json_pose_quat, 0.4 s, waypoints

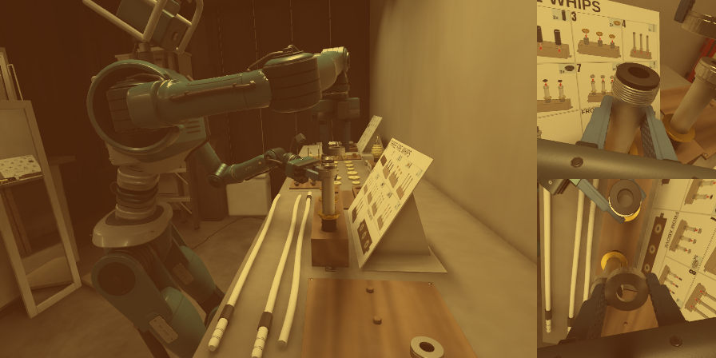R 486 -107 275, 0 0 -100, 99 14 0, 45. L 494 -20 177, 64 -74 -22, -76 -65 0, 31. Base. Camera 229 -871 388, 10 97 -23, 99 -12 -7
{"right": {"position": [0.486, -0.107, 0.275], "rotation": [0.001, -0.656, -0.755, 0.000], "gripper": 0.045}, "left": {"position": [0.494, -0.020, 0.177], "rotation": [0.259, 0.711, -0.326, 0.567], "gripper": 0.031}, "base": [0.000, 0.000, 0.000]}

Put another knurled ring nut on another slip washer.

{"right": {"position": [0.501, -0.048, 0.265], "rotation": [-0.001, -0.581, -0.814, -0.002], "gripper": 0.035}, "left": {"position": [0.494, -0.019, 0.177], "gripper": 0.000}}
